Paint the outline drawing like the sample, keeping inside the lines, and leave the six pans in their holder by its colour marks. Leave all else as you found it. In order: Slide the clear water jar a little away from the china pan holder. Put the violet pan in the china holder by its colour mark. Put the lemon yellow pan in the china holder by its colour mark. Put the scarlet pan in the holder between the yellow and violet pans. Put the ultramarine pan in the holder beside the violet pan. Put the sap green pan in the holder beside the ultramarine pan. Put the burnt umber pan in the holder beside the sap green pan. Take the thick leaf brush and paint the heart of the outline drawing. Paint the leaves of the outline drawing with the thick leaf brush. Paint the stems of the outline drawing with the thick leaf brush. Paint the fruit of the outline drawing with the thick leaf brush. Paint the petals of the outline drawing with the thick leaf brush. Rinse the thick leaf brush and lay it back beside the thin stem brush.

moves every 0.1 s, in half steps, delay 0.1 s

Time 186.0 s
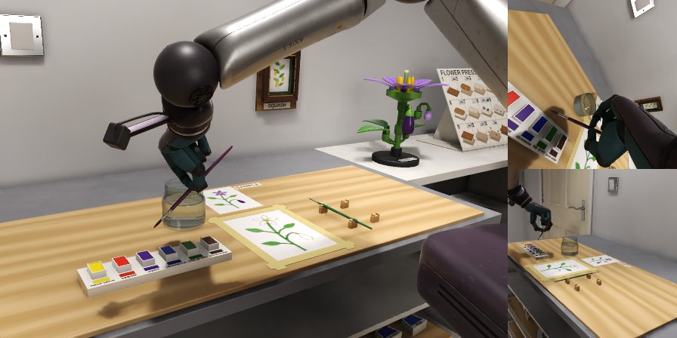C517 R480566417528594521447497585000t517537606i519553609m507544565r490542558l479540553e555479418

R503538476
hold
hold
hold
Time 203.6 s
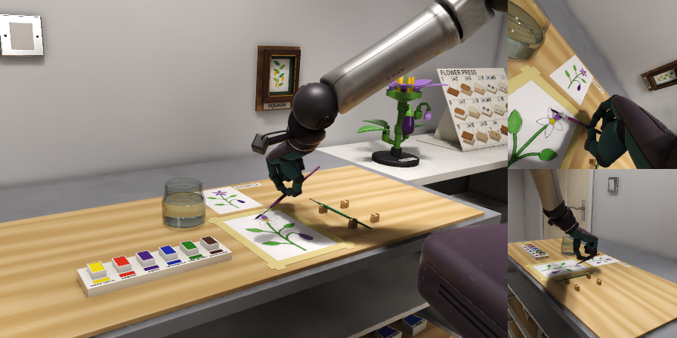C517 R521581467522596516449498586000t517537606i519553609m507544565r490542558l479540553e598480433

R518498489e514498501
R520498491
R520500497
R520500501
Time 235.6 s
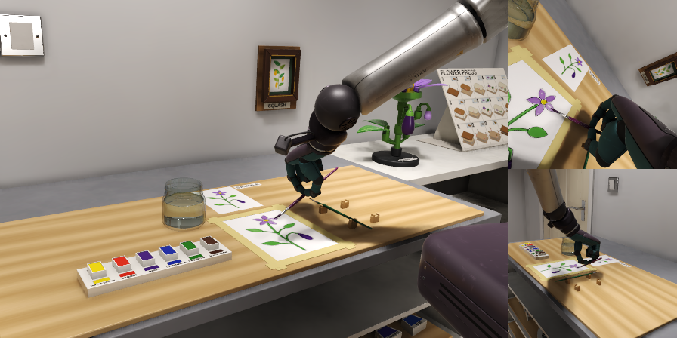C517 R531582469523596516449498586000t517537606i519553609m507544565r490542558l479540553e607479432

R488498490
R504498496
R514498503
R508498500
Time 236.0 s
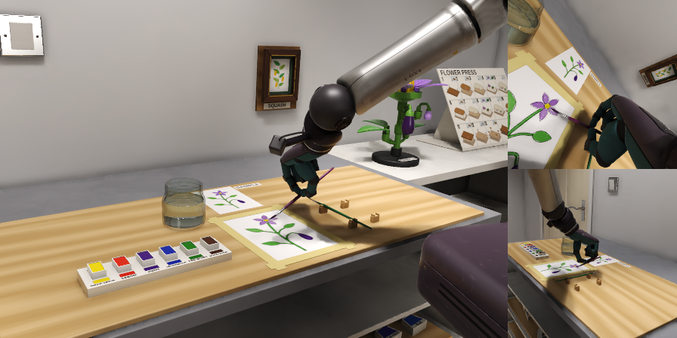C517 R529581468523596516449498586000t517537606i519553609m507544565r490542558l479540553e606479432

R496496494
R494484494e500498498
R500472498
R506474500
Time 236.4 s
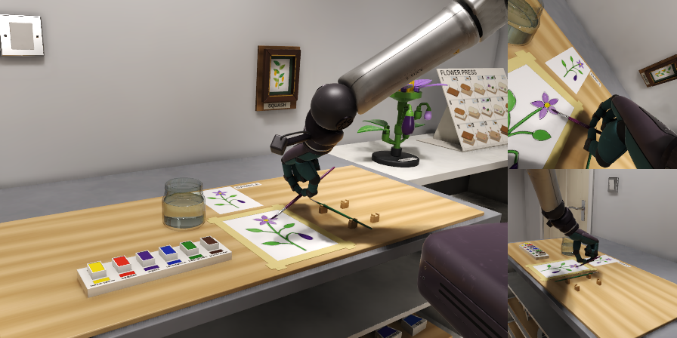C517 R529580468523596516449498586000t517537606i519553609m507544565r490542558l479540553e606478431

hold
hold
hold
R494472498502500496500
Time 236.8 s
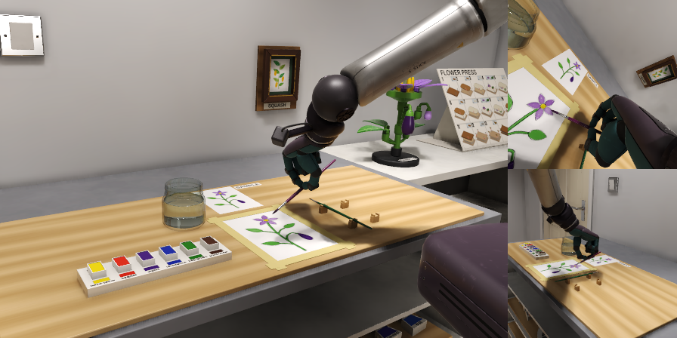C517 R529578468523596516449498586000t517537606i519553609m507544565r490542558l479540553e607477430

R484446495506498492500
R460428488513494485500
R439430481519490475500
R423434479523488469500e408488488
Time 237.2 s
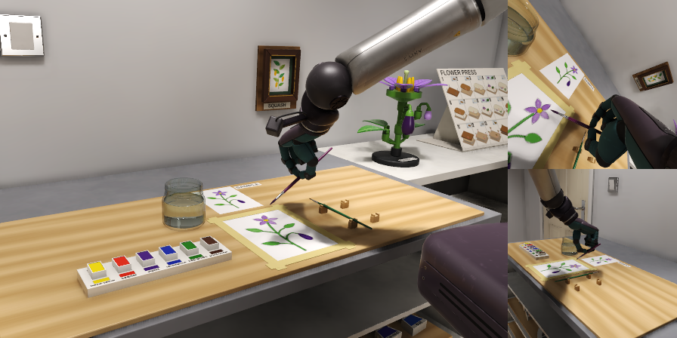C517 R525569467528594521447497584000t517537606i519553609m507544565r490542558l479540553e600472426

R419436479525488467500
R421436479525488467500
R421436477525488467500
R417438477525488467500
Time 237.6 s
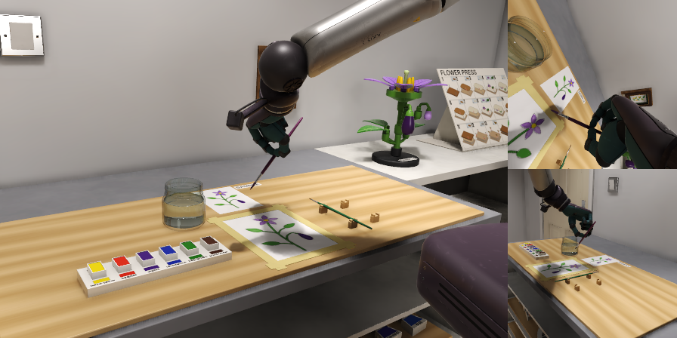C517 R513558465543583535440497580000t517537606i519553609m507544565r490542558l479540553e587471425

R413444476523488471500
R409462478519492477500
R407480480513494485500
R413496482e420544495
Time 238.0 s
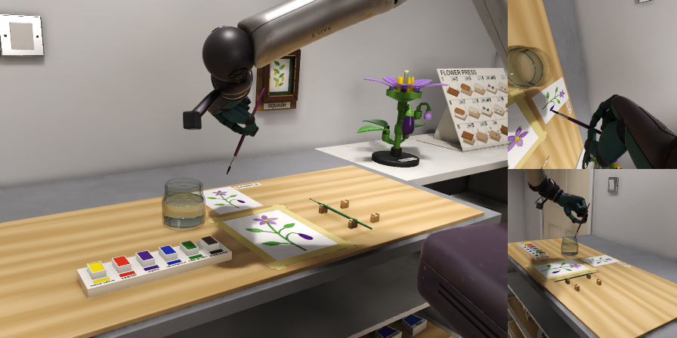C517 R495548461555567550434497575000t517537606i519553609m507544565r490542558l479540553e565474420

R428502487e436542497
R456504492
hold
hold
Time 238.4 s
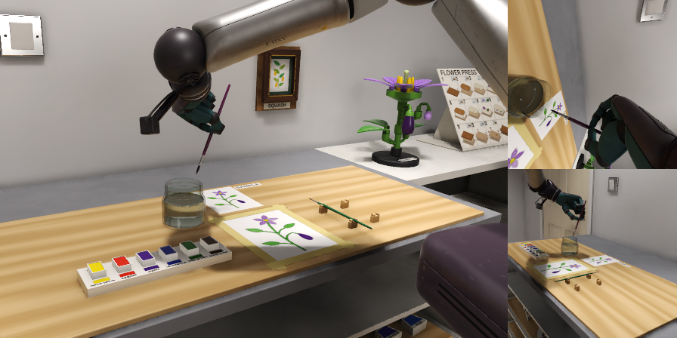C517 R483548459556565552434498575000t517537606i519553609m507544565r490542558l479540553e556480419

hold
R496518492
R489538486
R481556479
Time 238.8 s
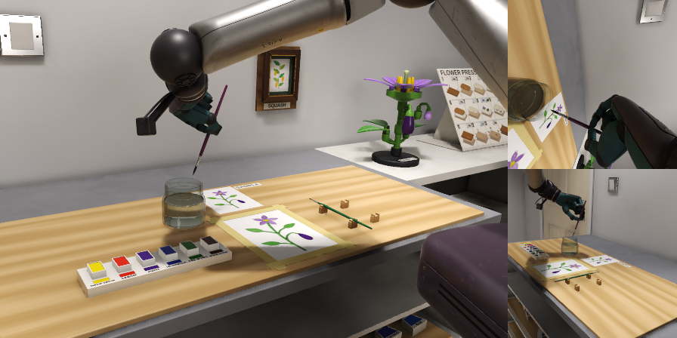C517 R482550459556565552433498575000t517537606i519553609m507544565r490542558l479540553e555482420

R479560477502500500500
R483558477
R485550481
R492532488
